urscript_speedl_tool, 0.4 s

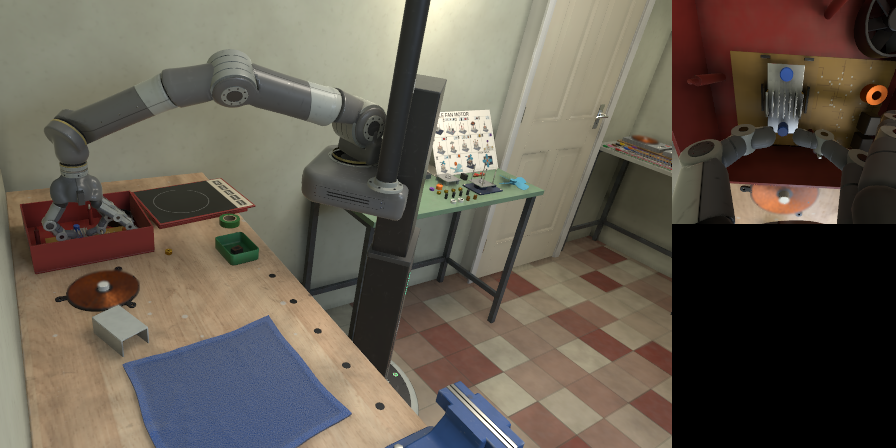R -571 686 1114, -2 100 0, 83 1 56, 20, tips 0 -23 158, 30 123 159, 0 21 160, -30 124 157. Base. Camera 1615, 5 46 89, 99 -12 0

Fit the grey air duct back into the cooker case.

speedl(in_tool([-0.028, -0.001, -0.133, 0.00, 0.00, -0.02]), a=5)
rq_move(146)
set_thumb([0.000, -0.056, 0.042])
set_index([0.000, -0.004, 0.001])
set_middle([0.000, 0.047, 0.040])
set_ring([0.000, 0.000, 0.000])
set_base([0.000, 0.000, 0.000])
